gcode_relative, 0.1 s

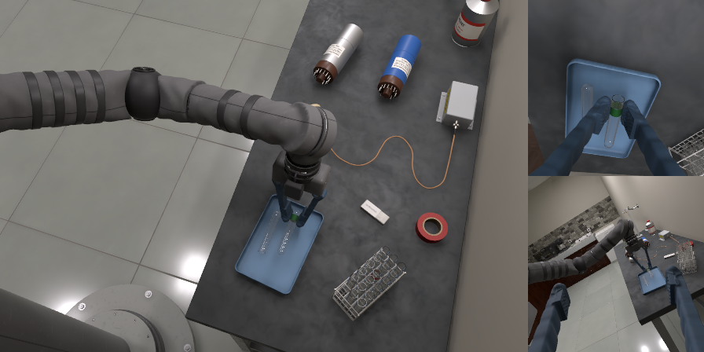R 348 -240 325, 38 92 -7, 86 -38 -34, 124. L 603 222 49, -7 -22 -97, 92 -38 2, 15. Camera 579 -127 939, -4 45 -89, 100 1 -4

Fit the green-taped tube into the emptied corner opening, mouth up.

T2 G91 G1 X2.2 Y-7.3 Z5.3 A2.4 B-3.5 C-2.8 S8.8
